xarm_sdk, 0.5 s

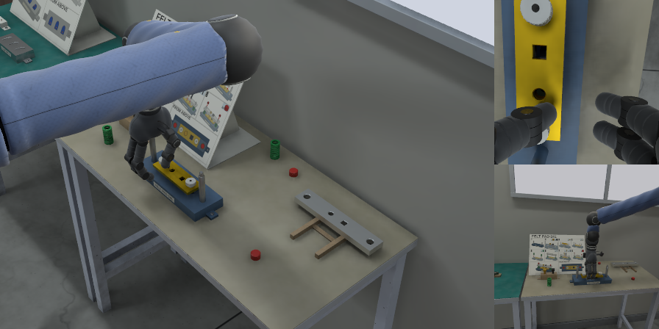R 763 -226 72, 0 -1 -100, -91 41 0, 36, tips 0 -31 177, 15 27 178, -15 28 178. Base. Camera -422 -1036 1221, 71 33 -63, 42 -91 0
arm.set_servo_cartesian([762.7, -226.0, 72.3, -179.8, -0.4, -114.2])
arm.set_gripper_position(200)
arm.move_thumb(0.0, -30.8, 177.0)
arm.move_index(15.2, 27.3, 178.2)
arm.move_middle(-15.2, 27.7, 178.4)
base.move(0.0, 0.0, 0.0)

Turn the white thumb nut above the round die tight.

arm.set_servo_cartesian([797.7, -192.1, 71.5, -180.0, -0.5, -114.0])
arm.set_gripper_position(183)
arm.move_thumb(0.0, -28.2, 176.4)
arm.move_index(15.2, 26.9, 178.4)
arm.move_middle(-15.2, 27.4, 178.3)
base.move(0.0, 0.0, -0.1)
